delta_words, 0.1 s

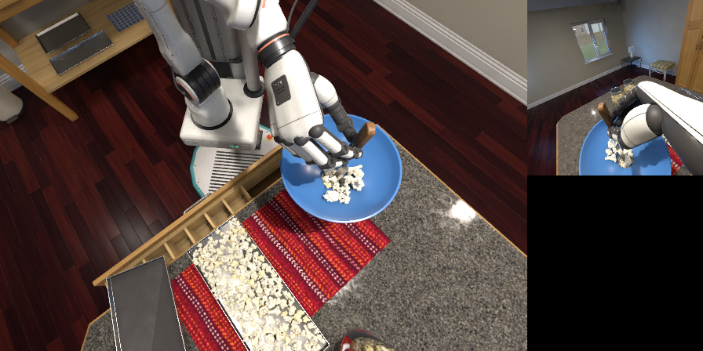R 132 443 232, 72 68 -16, -19 -3 -98, 11, tips 19 54 176, 29 88 180, 6 85 178, -18 78 173, -39 81 155. Camera 868, -6 93 35, 100 7 0

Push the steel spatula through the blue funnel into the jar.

R left 3 down 23 away 1 tipaway 0 close 11t506535485i499475491m500486494l500500500
